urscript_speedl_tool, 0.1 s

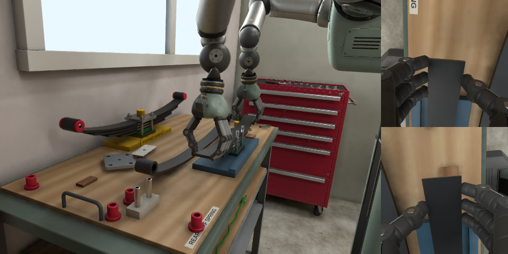R 243 245 1096, 10 98 14, 91 -3 -42, 39, tips 0 -29 145, 23 28 147, 0 28 146, -23 28 146. L 50 241 667, -5 98 -17, -91 3 41, 39, tips 0 29 144, 23 -27 146, 0 -27 147, -23 -27 146. Base. Camera 343, 1 26 97, 100 -5 0

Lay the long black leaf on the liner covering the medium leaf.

speedl(in_tool([-0.001, 0.001, 0.010, 0.00, 0.00, 0.00]), a=5) # right
rq_move(205) # right
set_thumb([0.000, -0.098, 0.039]) # right
set_index([0.000, 0.054, 0.015]) # right
set_middle([0.000, 0.054, 0.014]) # right
set_ring([0.000, 0.053, 0.014]) # right
speedl(in_tool([-0.002, 0.003, 0.009, 0.00, 0.00, 0.00]), a=5) # left
rq_move(206) # left
set_thumb([0.000, 0.098, 0.039]) # left
set_index([0.000, -0.054, 0.015]) # left
set_middle([0.000, -0.054, 0.015]) # left
set_ring([0.000, -0.053, 0.014]) # left
set_base([0.000, 0.000, 0.00])
